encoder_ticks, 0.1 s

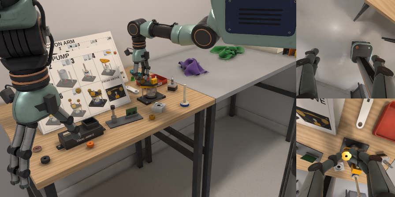R joints 31 15 62 13 -94 88, 571 -366 117, 0 0 -100, -8 -100 0, 17, tips 0 -18 145, 12 16 146, -12 17 146. L joints -40 133 126 -85 34 -41, 377 356 265, 0 0 -100, 0 -100 0, 126, tips 0 75 145, 12 -74 147, -12 -74 147. Torso joints 862. Base. Camera 4 639 586, 42 -79 -45, -89 -45 -5
2399,2220,2754,2195,983,3044,17,0,-18,145,12,16,146,-12,17,146,1594,3559,3477,1082,2439,1583,126,0,75,145,12,-74,147,-12,-74,147,862,0,0,2048

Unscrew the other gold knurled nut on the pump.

2399,2221,2753,2196,984,2725,3,0,-8,142,12,11,144,-12,9,144,1594,3560,3477,1083,2438,1583,126,0,75,145,12,-74,147,-12,-74,147,862,0,0,2048
